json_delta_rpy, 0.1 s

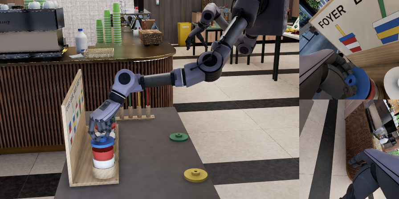R 420 -300 335, -12 -29 -95, 99 -8 -10, 96, tips 15 -12 123, 26 105 124, 5 106 125, -16 106 122, -40 102 103. L 458 734 165, 0 0 -100, -51 -86 0, 25, tips 15 -28 124, 22 -67 125, 5 -68 125, -12 -42 56, -28 -39 51. Base. Camera -201 1726 670, 40 -86 -30, -91 -42 -2

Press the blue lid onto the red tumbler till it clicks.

{"left": {"position": {"x": 0.7, "y": 1.0, "z": -3.6}, "rotation": {"roll": -0.8, "pitch": 0.8, "yaw": 0.0}, "grip": 0.10}}
